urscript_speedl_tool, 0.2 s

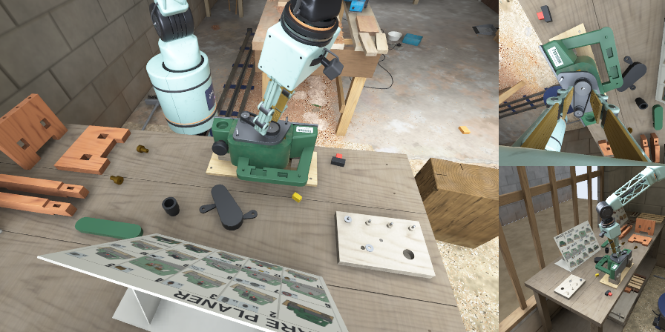R 34 388 471, -23 95 20, -62 2 -78, 44. Camera 582, -3 77 64, 100 4 0

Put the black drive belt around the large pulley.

speedl(in_tool([0.008, -0.001, 0.019, -0.04, -0.01, 0.01]), a=5)
rq_move(205)
